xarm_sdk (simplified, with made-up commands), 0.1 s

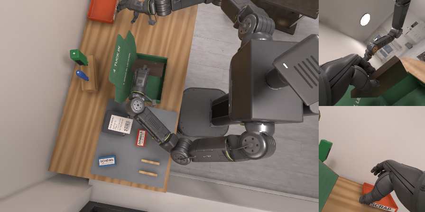R 603 -363 1024, 58 13 -80, 79 -32 52, 68, tips 13 -1 104, 18 80 106, 4 80 106, -11 80 102, -23 78 91. L 481 -99 1012, -8 -66 -75, 8 74 -67, 10, tips 13 -21 104, 19 -43 105, 5 -43 104, -9 -36 47, -18 -35 43. Base. Camera 420 180 1865, -1 -13 -99, -100 -6 2
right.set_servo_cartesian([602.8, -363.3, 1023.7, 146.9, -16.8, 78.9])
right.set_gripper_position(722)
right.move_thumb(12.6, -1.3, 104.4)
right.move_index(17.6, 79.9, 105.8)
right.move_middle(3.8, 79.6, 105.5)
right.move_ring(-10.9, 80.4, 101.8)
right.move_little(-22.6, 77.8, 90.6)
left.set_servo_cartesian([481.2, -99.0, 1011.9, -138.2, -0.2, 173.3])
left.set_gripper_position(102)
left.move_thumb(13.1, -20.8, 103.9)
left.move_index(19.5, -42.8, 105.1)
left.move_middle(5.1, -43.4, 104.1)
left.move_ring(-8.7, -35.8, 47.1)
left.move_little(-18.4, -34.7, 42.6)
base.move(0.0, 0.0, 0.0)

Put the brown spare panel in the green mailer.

right.set_servo_cartesian([602.7, -363.2, 1023.7, 146.9, -16.7, 79.0])
right.set_gripper_position(721)
right.move_thumb(12.7, -1.2, 104.4)
right.move_middle(3.8, 79.5, 105.5)
right.move_little(-23.8, 81.1, 89.3)
left.set_servo_cartesian([482.4, -116.9, 1007.4, -136.2, -0.1, 173.9])
left.set_gripper_position(4)
left.move_thumb(19.1, -57.8, 85.9)
left.move_index(13.5, -19.7, 90.2)
left.move_middle(4.1, -29.4, 95.0)
left.move_ring(-8.9, -35.2, 47.0)
left.move_little(-18.0, -34.8, 42.4)
base.move(-0.1, 0.0, 0.0)
